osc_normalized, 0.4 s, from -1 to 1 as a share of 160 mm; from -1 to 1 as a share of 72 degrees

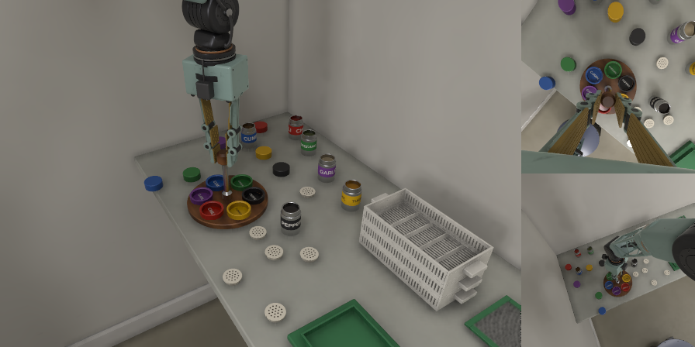R 754 226 155, 0 0 -100, 57 -82 0, 32. Camera 406 -578 694, 40 72 -57, 86 -50 -3

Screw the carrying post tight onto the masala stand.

[0.000, 0.005, 0.000, 0.001, 0.001, 0.003, 0.48]
